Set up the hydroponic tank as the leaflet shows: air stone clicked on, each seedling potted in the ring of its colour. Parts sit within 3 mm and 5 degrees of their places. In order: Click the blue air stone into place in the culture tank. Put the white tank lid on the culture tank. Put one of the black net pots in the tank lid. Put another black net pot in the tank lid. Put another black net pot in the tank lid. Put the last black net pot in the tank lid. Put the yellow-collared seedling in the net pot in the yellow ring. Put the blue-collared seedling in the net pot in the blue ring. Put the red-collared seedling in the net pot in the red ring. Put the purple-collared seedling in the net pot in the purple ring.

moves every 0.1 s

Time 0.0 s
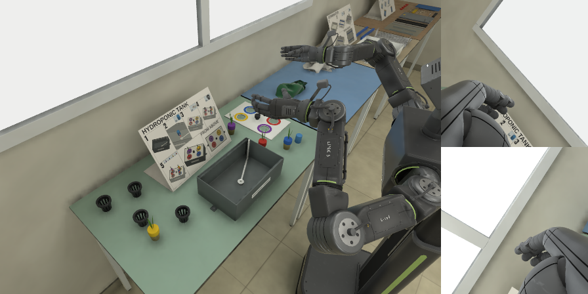C543 R565613506400504491493528596080t513490603i518589604m503589605r489590602l476588586e670624527 L538612427470513595595494531081t513510603i518411604m503411605r489410602l476412586e566640328

R501499499 L501499499
R501497499 L501497499
R501491499e499492500 L501491499e500492501
R501482500e499483500 L501482499e500484501
R502473500e499475500 L502473500e499475501
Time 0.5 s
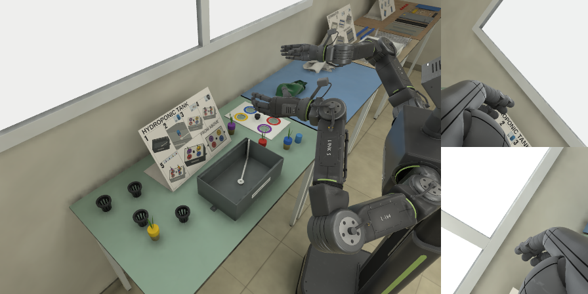C543 R565611506400504491493528596080t513490603i518589604m503589605r489590602l476588586e670622527 L538610427470513595595493531081t513510603i518411604m503411605r489410602l476412586e566638328

R502466499e499470499 L502466499e499470502
R502466499e499470499 L502467499e499470502
R501469499e499471499 L501469499e500471501
R501472499e499473500 L501473499e500474501
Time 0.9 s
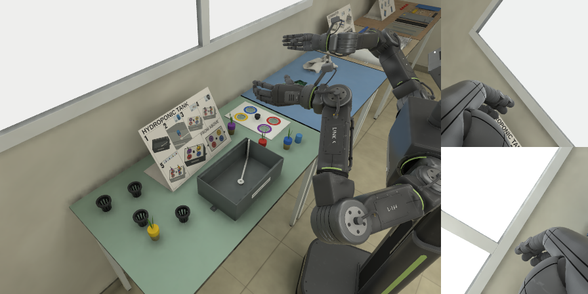C543 R565601506400504491493528596080t513490603i518589604m503589605r489590602l476588586e670613527 L538600427470513595595494531081t513510603i518411604m503411605r489410602l476412586e566629328

R501473499e499474500 L501473500e500474501
R501474499e499475500 L501474500e499475501
R501474499e499475500 L501474499e500475501
R501476499e499476501 L501476499e500476500
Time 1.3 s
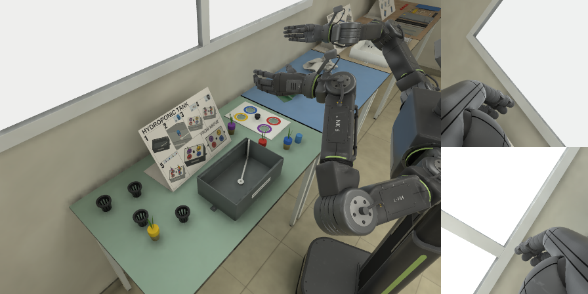C543 R565593506400504491493528596080t513490603i518589604m503589605r489590602l476588586e670605527 L538591427470514595595493531081t513510603i518411604m503411605r489410602l476412586e566620328

R501482499e499479501 L501482499e500479498
hold
hold
hold
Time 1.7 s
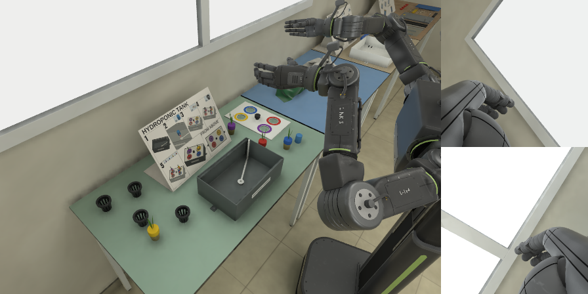C543 R565588506400504491493528596080t513490603i518589604m503589605r489590602l476588586e670599527 L538587427470513595595494531081t513510603i518411604m503411605r489410602l476412586e566615328

hold
hold
B502502494
L502499499 B506504484
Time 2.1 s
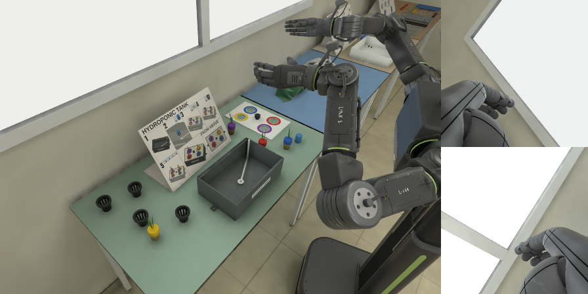C543 R566588507400504492494528596080t513490603i518589604m503589605r489590602l476588586e670599527 L538587429471513595595494530081t513510603i518411604m503411605r489410602l476412586e565615328

B511508471
R499500500 B516511459
B520514447
B524516438
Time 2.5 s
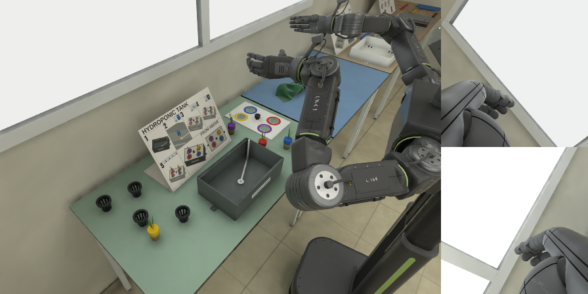C543 R572588519400504505506528596080t513490603i518589604m503589605r489590602l476588586e677599525 L533587444484514598598493517081t513510603i518411604m503411605r489410602l476412586e551615339

B527517430
B530518424
B531519421
B531520420
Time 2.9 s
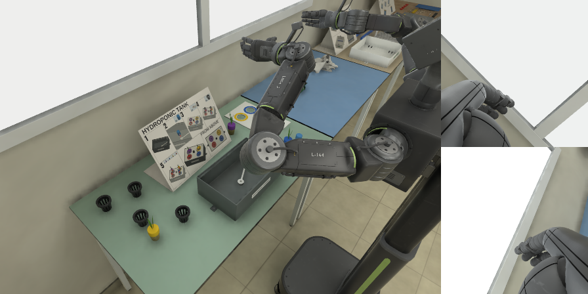C543 R586588537404504527527528592080t513490603i518589604m503589605r489590602l476588586e689599520 L532587473506513599600493495081t513510603i518411604m503411605r489410602l476412586e526615365

B531520420
B530519423
B528518428
B525516436
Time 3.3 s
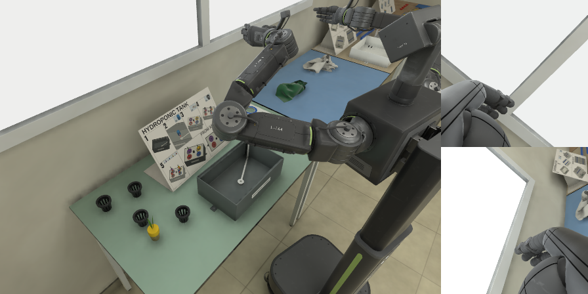C543 R603588551412504547546528584080t513490603i518589604m503589605r489590602l476588586e701599512 L536587500527513595596493474081t513510603i518411604m503411605r489410602l476412586e507615397

B521514445
B517511456
B512509467
B507505480
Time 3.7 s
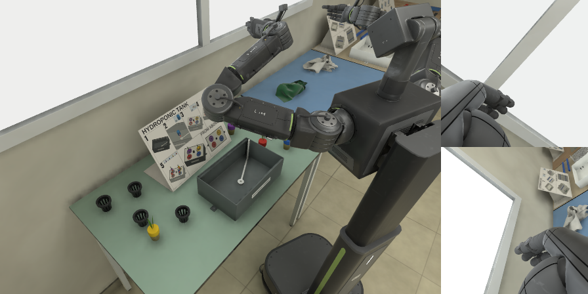C543 R613588557418504557556528578080t513490603i518589604m503589605r489590602l476588586e707599506 L542587514538514592593493463081t513510603i518411604m503411605r489410602l476412586e500615418

hold
hold
hold
hold
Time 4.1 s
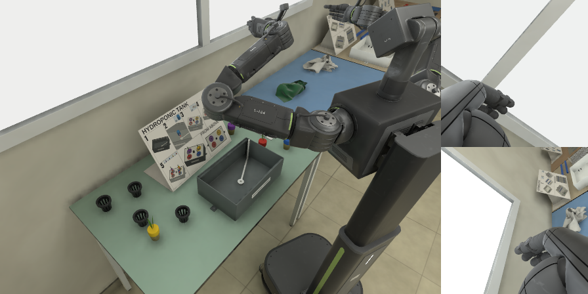C543 R615588557418504558556528578080t513490603i518589604m503589605r489590602l476588586e708599505 L542587514538513591592494462081t513510603i518411604m503411605r489410602l476412586e499615420

hold
hold
hold
Ri501500500r500489501l500497502
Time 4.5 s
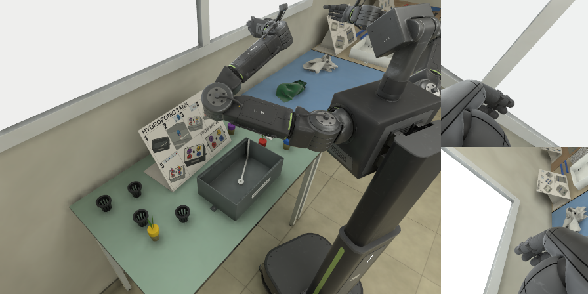C543 R614588557418504558556528578080t513490603i518589604m503589605r489589602l476588586e707599506 L542587515538514591592493462081t513510603i518411604m503411605r489410602l476412586e499615420

Rm501500500r500467495l501480506
Ri502500500m502500500r501449473l505453495
Rr502458459l506450470
Rr502481461l504470461
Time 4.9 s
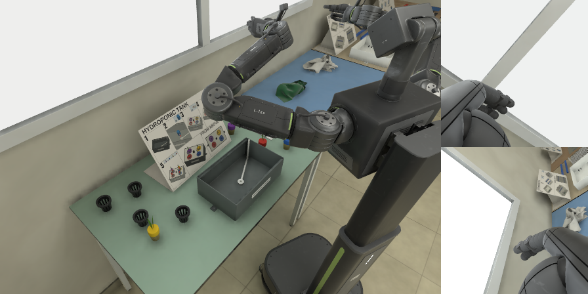C543 R614588557418504558556528578080t513490603i520589604m505589605r491534569l482533570e707599505 L542587515538513591592494462081t513510603i518411604m503411605r489410602l476412586e499615420

Rr501496483l500494473
Rr500500496l500501489
Rr500500497l501501496
R500501498499500500500l501500498
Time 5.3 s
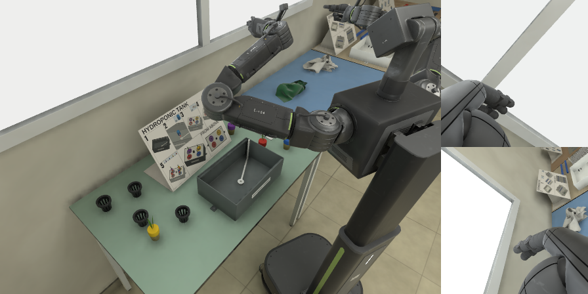C543 R614588557418504558556528578080t513489603i520589604m505589605r492533557l482533551e707599505 L542587515538513591592494462081t513510603i518411604m503411605r489410602l476412586e499615420

R498507498496499501500
R494518498490497502500
R489532497483494505500
R485546495475492507500e498508504
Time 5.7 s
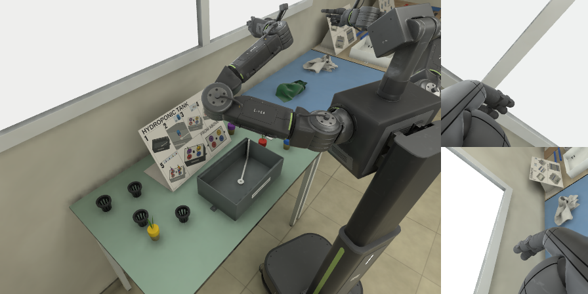C543 R612595557416508554552538576080t513489603i520589604m505589605r492533556l482533550e707600506 L542587515538513591592494462081t513510603i518411604m503411605r489410602l476412586e499615420

R481559491467491510500e498510505
R479569484458491512500e498512506
R477576475450492515500e497514507
R476580466442494518500e497518508
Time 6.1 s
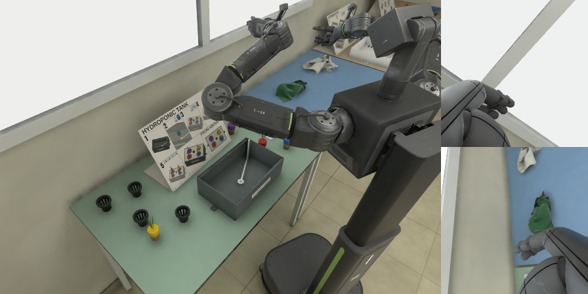C543 R604617551410516540538575554080t513489603i520589604m505589605r492533556l482533550e706604508 L542587515538513591592494462081t513510603i518411604m503411605r489410602l476412586e499615420

R476579457434497522500e497521508
R477574450427503524500e497523508
R478565447422509525500e499524507
R480555447417516525500e497527507
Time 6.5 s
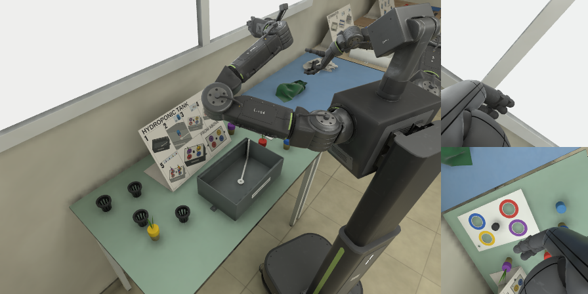C543 R597641536406518530513597481080t513489603i520589604m505589605r492533556l482533550e706611510 L542587515538514591592493462081t513510603i518411604m503411605r489410602l476412586e499615420

R481544453413523523500e499528506
R483536462409529521500e499529505
R486532475408536517500e499531504
R489532489407541513500e500532503 Le500501501
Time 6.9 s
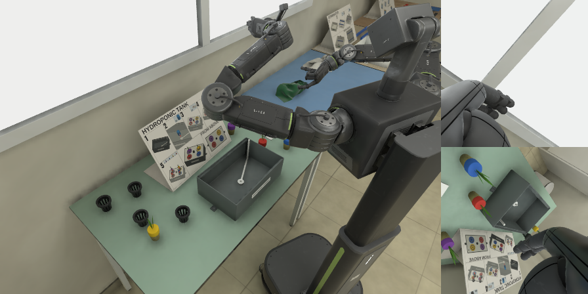C543 R591653525412530538474537411080t513489603i520589604m505589605r492533556l482533550e706619512 L542587515538513591592493462081t513510603i518411604m503411605r489410602l476412586e499615420

R494536501408545508500e502532501
R499544510410547503500e503533499
R506553515413549498500e502531498
R512562516416549494500e503528497
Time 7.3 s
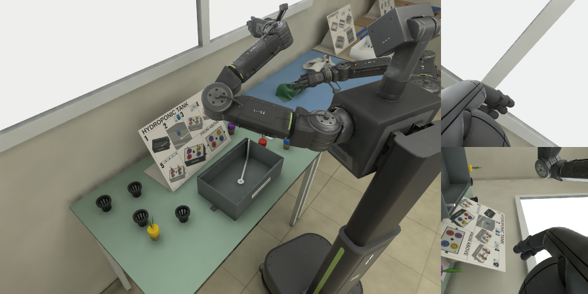C543 R591668528431564532431454443080t513489603i520589604m505589605r492533556l482533550e706629512 L542587515538514591592493462081t513510603i518411604m503411605r489410602l476412586e499615420

R518569512421548491500
R523573507426545488500
R527573500433542486500
R529569493440538485500e503518495
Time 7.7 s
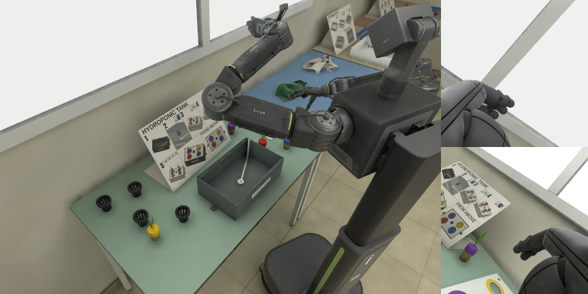C543 R598692529448586498417450526080t513489603i520589604m505589605r492533556l482533550e707637510 L542587515538513591592494462081t513510603i518411604m503411605r489410602l476412586e499615420

R529563487447533485500e503516495
R527555483455528486500e502513496
R523545482463522487500e501511497
R519534484471517489500
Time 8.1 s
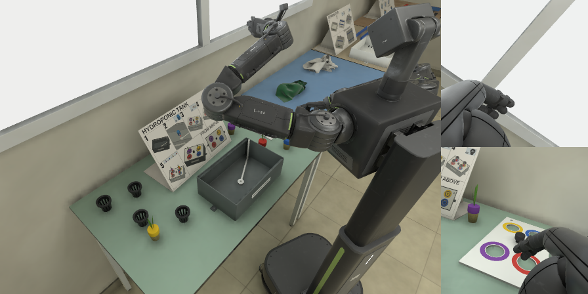C543 R607709524456584470427486567080t513489603i520589604m505589605r492533556l482533550e709641509 L542587515538513591592494462081t513510603i518411604m503411605r489410602l476412586e499615420

R513522487480512492500
R508512492489507495500
R504505495495503498500
hold
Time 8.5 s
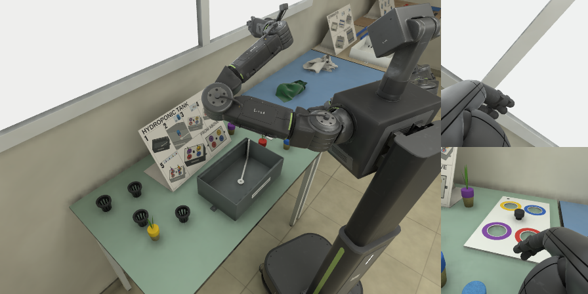C543 R610713521458582461433500574080t513489603i520589604m505589605r492533556l482533550e709643508 L542587515538513591592494462081t513510603i518411604m503411605r489410602l476412586e499615420

hold
R500500499
hold
R499501498t500503501i500495501m500497500
R495505495t500508501i500489501m500492500
R490512491t500512501i500486501m500488500
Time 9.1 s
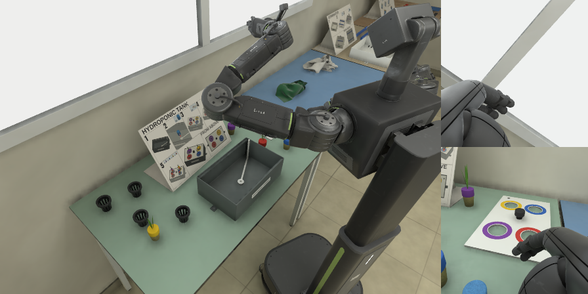C543 R609714521458582461433500574079t513493604i520583605m505586605r492533556l482533550e709643508 L542587515538513591592494462081t513510603i518411604m503411605r489410602l476412586e499615420

R485519487t500512500i500490500m500488500
R483525485t500506500i500496500m500495500
R484525485500501500500t500505500i500498500m500495500
R486523486t500508500i500496500m500496500l500500499
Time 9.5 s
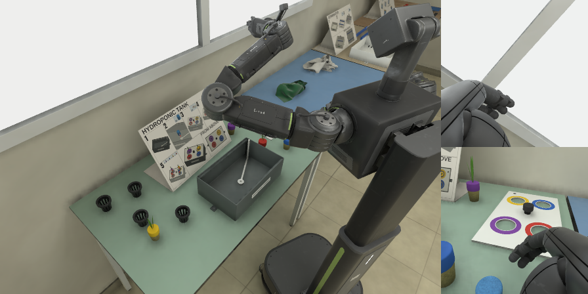C543 R604721517458582461432500574057t513504605i520573606m505575605r492533556l482533550e705652508 L542587515538514591592493462081t513510603i518411604m503411605r489410602l476412586e499615420

R489519488t500502500i500499500m500498500
R492515491t500505500i500498500m500497500
R496509495t500498500i500501500m500499500
R498504497m500501500
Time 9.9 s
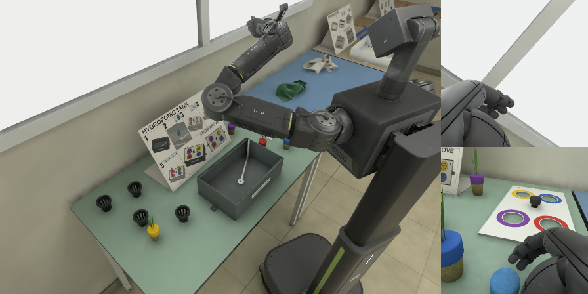C543 R601726514458582461433500574049t513509605i520571606m505571605r492533556l482533550e703658506 L542587515538513591592494462081t513510603i518411604m503411605r489410602l476412586e499615420

Rm500501500l500500501
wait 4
R501499498
hold
hold
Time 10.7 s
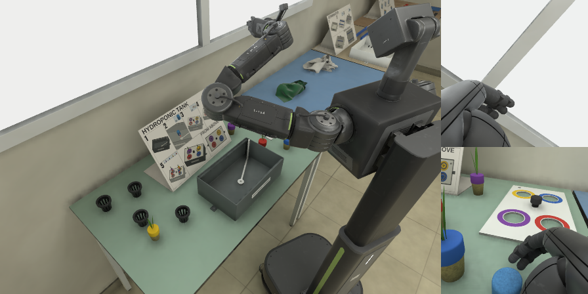C543 R601727514458582461433500574053t513507605i520572606m505572605r492533556l482533550e703659506 L542587515538513591592493462081t513510603i518411604m503411605r489410602l476412586e499615420

hold
Rt500503500i500498500m500497500
Rt500508500i500492500m500492500
Rt500512500i500489500m500488500
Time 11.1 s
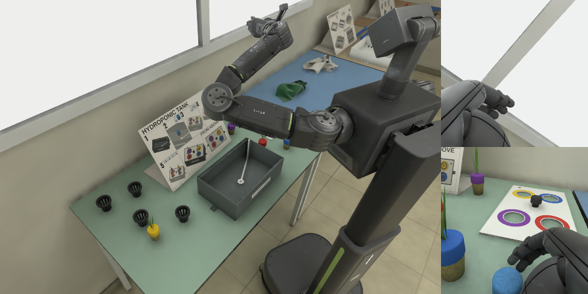C543 R601727513458582461433500574042t513512605i520567606m505567605r492533556l482533550e703659506 L542587515538513591592494462081t513510603i518411604m503411605r489410602l476412586e499615420

Rt500511500i500488500m500488500
Rt500510500i500487500m500488500
Rt500510500i500494500m500495500
Rt500506499i499496499m500497499l500500499
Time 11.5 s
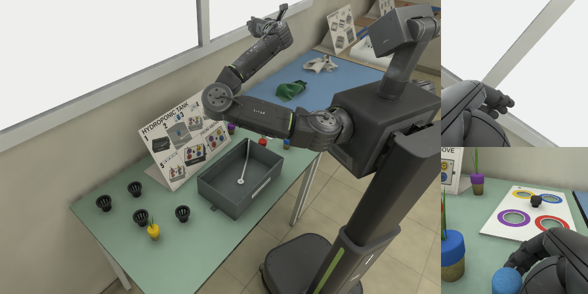C543 R601727514457582461433500574026t513519606i520557606m505558606r492533556l482533550e703659506 L542587515538513591592494462081t513510603i518411604m503411605r489410602l476412586e499615420

Rt502520494i498491497m500491496r500501498l500500498
Rt503532486i498484494m499485493r500500497
Rt504535484i498482493m499483492l501500498
Rt504536483i497479492m499481491r500500498l501501498
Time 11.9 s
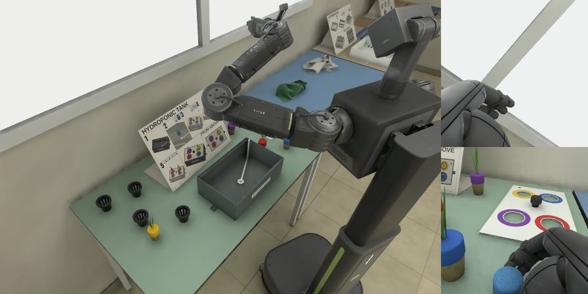C543 R601727513458582461433500574023t513521604i520557605m505557605r492533553l482533548e703659506 L542587515538513591592493462081t513510603i518411604m503411605r489410602l476412586e499615420

Rm500481492r500500498
Rr500500498l500500498
R500495499r500500498l500500498
R500486498
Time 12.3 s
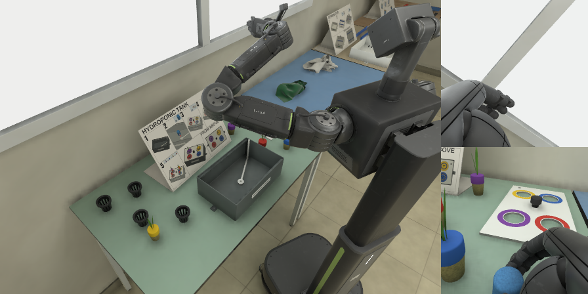C543 R601726513458582461433500574024t513521604i518557605m506557605r492533550l482534545e703658506 L542587515538513591592494462081t513510603i518411604m503411605r489410602l476412586e499615420

R500473496r500500498l500500498
R500459493
R499447486
R498439477i499479493r500501499l500501499e510475504
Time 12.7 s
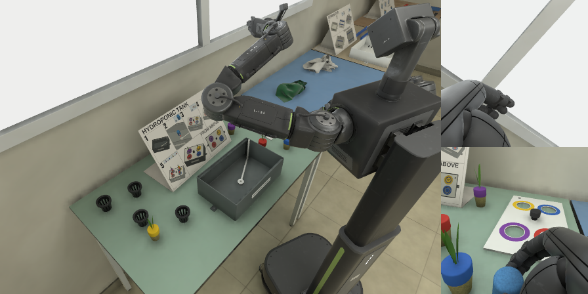C543 R601713511457582462433500574024t513521604i518557605m506557605r492533549l482534544e706654506 L542587515538513591592494462081t513510603i518411604m503411605r489410602l476412586e499615420

R496439464
R494445451
R490454442500499500500
R483463436500498500500t503535485i497481493r499501499l500501499
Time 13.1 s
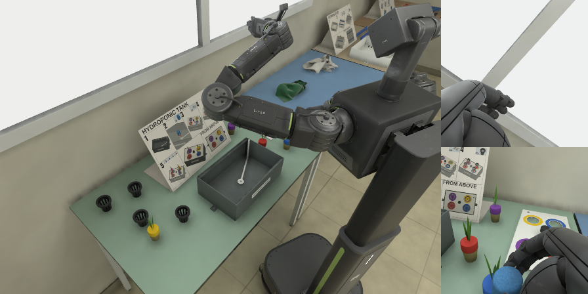C543 R598696496458582462433500574023t513521604i521556606m506557605r492534548l482535543e707650507 L542587515538513591592494462081t513510603i518411604m503411605r489410602l476412586e499615420

R474472434500496500500
R466480435500494500500t503533486i497482494m498482493e444527515
R458486437499492501500m498483493r500501499e430528513
R452490440499491501500t504531487i496483494e421527510
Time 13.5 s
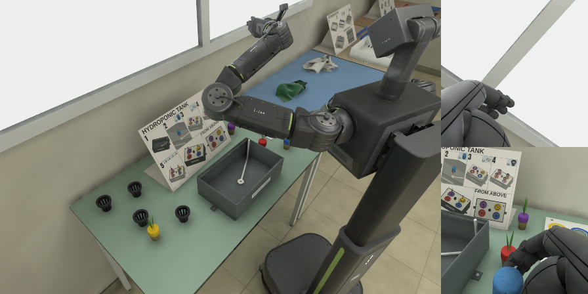C543 R587690476460582459428500570023t511521604i521556606m505557606r491536547l482535542e692658511 L542587515538514591592493462081t513510603i518411604m503411605r489410602l476412586e499615420

R448493442499490501500t505531488r500501500e416524504
R446496444500489500500t505530488i497484494e415520497
R444499447500489500500e417516491
R441503450500488500500e421511485
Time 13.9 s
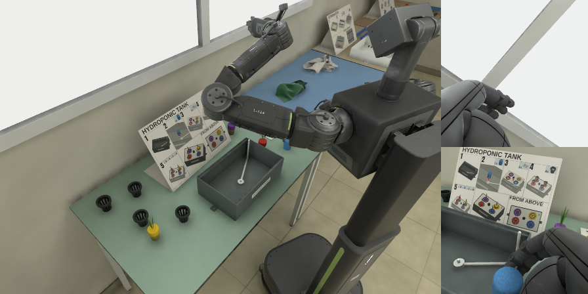C543 R569689459466582454421501561024t513520604i520556606m505557606r491536547l482536542e665665512 L542587515538513591592493462081t513510603i518411604m503411605r489410602l476412586e499615420

R439507455500488501500e427508481
R436511460500488501500t504533487i497482494e432504477
R435517467500489501500e438502475
R434523476500490501500e444500474
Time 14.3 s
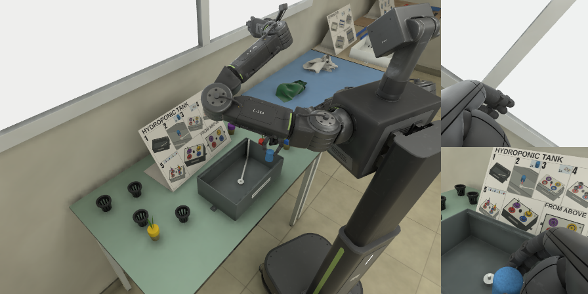C543 R549693446472582450413501550024t513520605i519556606m505557606r491536547l482536542e642667505 L542587514538513591592493462081t513510603i518411604m503411605r489410602l476412586e499615420

R435530485500491501500e453506469
R438536493500492501500e461510466
R447540498500493501500e468512466
R459542500e477516466
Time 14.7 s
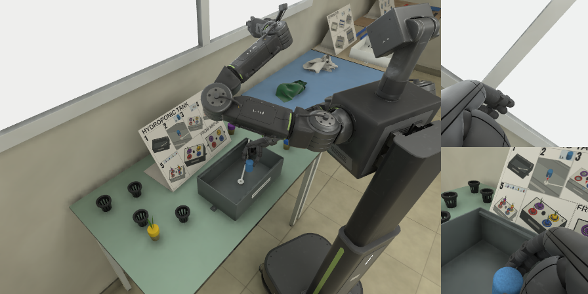C543 R529705443477582448409501541024t513520605i519556606m505556606r491536547l482536542e628669495 L542587514538513591592493462081t513510603i518411604m503411605r489410602l476412586e499615420

R472540501e486518470
R484535501500499501500e493517476
R493526502t503532487e497512485
Re500507493
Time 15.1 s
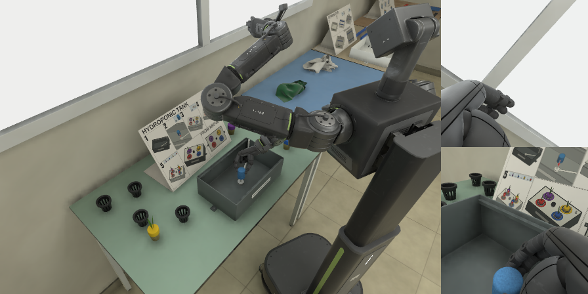C543 R523715443478582447408501539024t513520605i519556606m505556606r491536547l482536542e624674487 L542587514538513591592493462081t513510603i518411604m503411605r489410602l476412586e499615421

hold
R501502501
R501500500501501501500t503533486
hold
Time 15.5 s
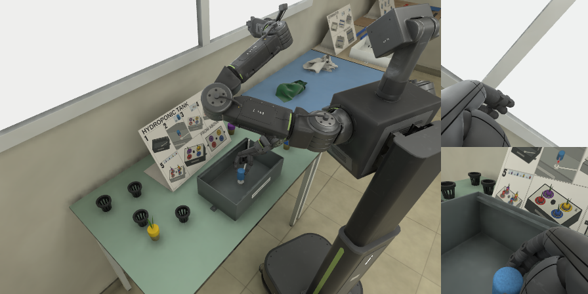C543 R523717444477582447408500540024t513520605i519556606m505556606r491536547l482536542e624675487 L542587514538513591592493462081t513510603i518411604m503411605r489410602l476412586e499615421

hold
hold
R502503500
R503506500
R503509500
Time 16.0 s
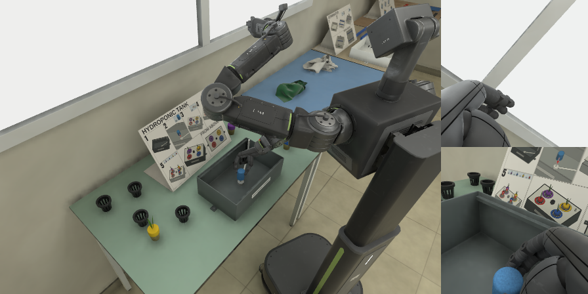C543 R523717444477582448408500540024t513520605i519556606m505556606r491536547l482536542e625675486 L542587514538513591592493462081t513510603i518411604m503411605r489410602l476412586e499615421

R503510499
R502510499
R501510499
R501510500
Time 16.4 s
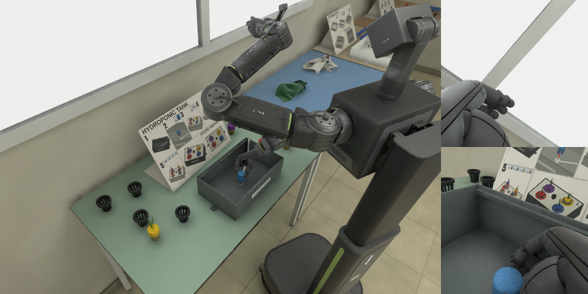C543 R523721444477582448408500540024t513520605i519556606m505556606r491536547l482536542e625677485 L542587514538513591592493462081t513510603i518411604m503411605r489410602l476412586e499615421

R501510500
R502509500500500500500e501506493
R502510500e502508491
hold
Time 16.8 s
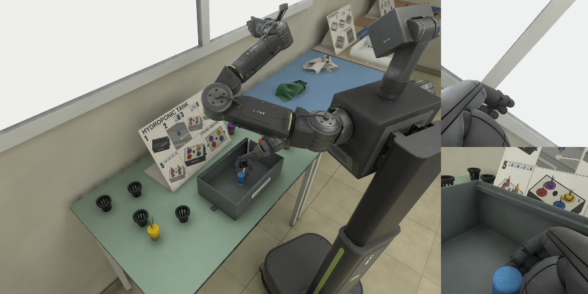C543 R523723444477582447408500540024t514520605i520556606m505556605r491536547l482536542e625678483 L542587514538513591592494462081t513510603i518411604m503411605r489410602l476412586e499615420

hold
Rt501534486m499483493
Rt503535485i498481493
hold
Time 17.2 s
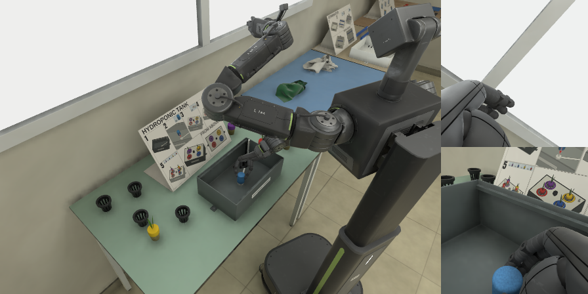C543 R523723444476582447408499540023t515520605i521556606m505556605r491536547l482536542e626679483 L542587514538513591592494462081t513510603i518411604m503411605r489410602l476412586e499615420

hold
R501503500
R501498500
R501497500
R501496500
